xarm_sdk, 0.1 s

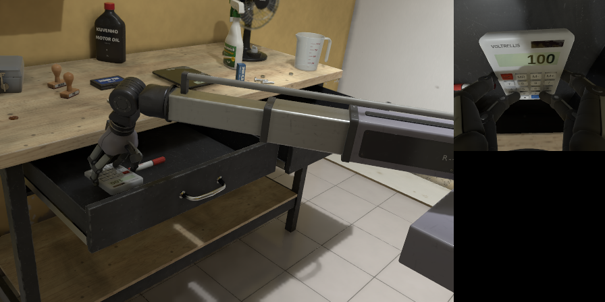R 829 440 73, 35 0 -94, 0 100 0, 91, tips 18 -54 146, 18 53 146, -18 23 144, -18 -23 144. Camera -59 961 645, 61 -66 -44, -70 -71 9
arm.set_servo_cartesian([828.7, 440.3, 72.8, 179.7, 20.2, 180.0])
arm.set_gripper_position(613)
arm.move_thumb(18.4, -53.8, 146.0)
arm.move_index(18.4, 53.1, 146.2)
arm.move_middle(-18.4, 23.4, 144.1)
arm.move_ring(-18.4, -23.4, 144.0)

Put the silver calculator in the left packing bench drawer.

arm.set_servo_cartesian([828.9, 440.3, 45.9, 179.8, 21.1, 180.0])
arm.set_gripper_position(511)
arm.move_thumb(18.4, -35.8, 146.0)
arm.move_index(18.4, 25.1, 144.2)
arm.move_middle(-18.4, 23.6, 144.1)
arm.move_ring(-18.4, -23.6, 143.9)
